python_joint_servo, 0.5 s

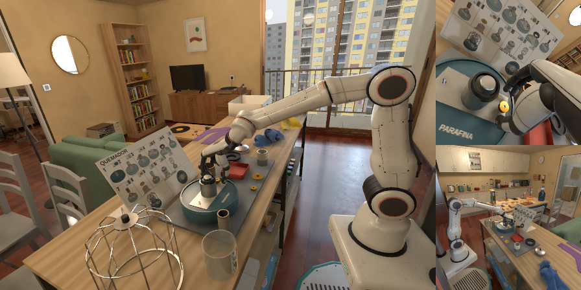R joints 11 5 109 -27 33 17, 652 -128 922, 4 -4 -100, 92 -39 5, 62, tips 21 25 176, 34 108 178, 9 108 178, -14 57 94, -30 55 85. Torso joints 367. Camera 455 656 1426, 20 -89 -40, -98 -18 -8
arm.servo_j([0.187, 0.082, 1.904, -0.476, 0.575, 0.294])
arm.gripper.move(0.062)
arm.move_thumb(0.021, 0.025, 0.176)
arm.move_index(0.034, 0.108, 0.178)
arm.move_middle(0.009, 0.108, 0.178)
arm.move_ring(-0.014, 0.057, 0.094)
arm.move_little(-0.030, 0.055, 0.085)
torso.move(0.367)

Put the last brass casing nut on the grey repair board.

arm.servo_j([0.145, 0.103, 1.867, -0.663, 0.728, 0.563])
arm.move_thumb(0.021, 0.024, 0.176)
arm.move_little(-0.030, 0.056, 0.084)
